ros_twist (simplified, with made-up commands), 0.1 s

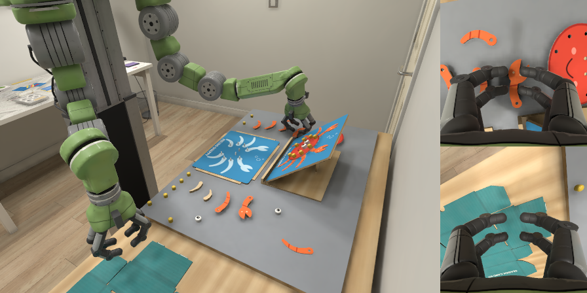R 419 -391 74, 0 0 -100, 36 93 0, 19, tips 18 -18 131, 18 18 131, -18 18 131, -18 -18 131. L 580 393 26, 6 34 -94, 98 -18 0, 16, tips 18 16 131, 18 -16 130, -18 -16 130, -18 16 130. Base. Camera 845 -610 580, -47 71 -53, 85 52 -6

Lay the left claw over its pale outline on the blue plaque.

right_twist: {linear: {x: 0.000, y: 0.000, z: 0.000}, angular: {x: 0.00, y: 0.00, z: 0.00}}
right_gripper: {position: 0.019}
right_thumb: {thumb_x: 0.000, thumb_y: 0.000, thumb_z: 0.000}
right_index: {index_x: 0.000, index_y: 0.000, index_z: 0.000}
right_middle: {middle_x: 0.000, middle_y: 0.000, middle_z: 0.000}
right_ring: {ring_x: 0.000, ring_y: 0.000, ring_z: 0.000}
left_twist: {linear: {x: 0.000, y: 0.000, z: -0.012}, angular: {x: 0.00, y: 0.00, z: 0.00}}
left_gripper: {position: 0.016}
left_thumb: {thumb_x: 0.000, thumb_y: 0.000, thumb_z: 0.000}
left_index: {index_x: 0.000, index_y: 0.000, index_z: 0.000}
left_middle: {middle_x: 0.000, middle_y: 0.000, middle_z: 0.000}
left_ring: {ring_x: 0.000, ring_y: 0.000, ring_z: 0.000}
cmd_vel: {linear: {x: 0.000, y: 0.000}, angular: {z: 0.00}}
